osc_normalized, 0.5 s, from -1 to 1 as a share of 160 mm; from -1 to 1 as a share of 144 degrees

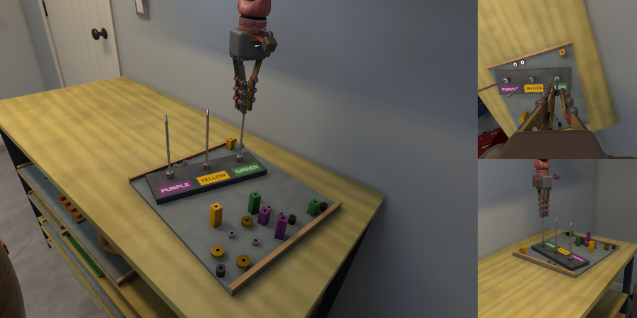R 732 -215 212, 1 0 -100, 87 -50 0, 12. Base. Camera 107 -547 496, 74 40 -54, 51 -85 8

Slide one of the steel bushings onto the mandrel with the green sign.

[0.009, 0.017, -0.481, -0.065, 0.038, -0.001, 0.86, 0.000, 0.000, 0.000]
